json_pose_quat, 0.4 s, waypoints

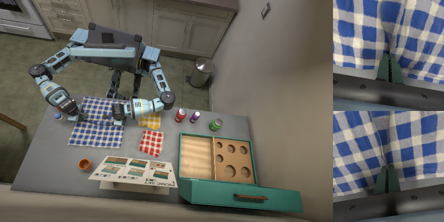R 571 -111 14, -1 7 -100, 99 13 0, 3. L 533 146 14, 0 -7 -100, -99 -13 0, 3. Base. Camera 899 404 1111, -44 3 -90, -20 97 13
{"right": {"position": [0.571, -0.111, 0.014], "rotation": [0.025, -0.660, -0.750, -0.022], "gripper": 0.003}, "left": {"position": [0.533, 0.146, 0.014], "rotation": [0.024, 0.752, -0.658, 0.024], "gripper": 0.003}, "base": [0.000, 0.000, 0.000]}

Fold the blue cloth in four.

{"right": {"position": [0.572, -0.111, 0.028], "rotation": [0.023, -0.661, -0.750, -0.018], "gripper": 0.000}, "left": {"position": [0.534, 0.146, 0.028], "rotation": [0.021, 0.752, -0.658, 0.019], "gripper": 0.005}}
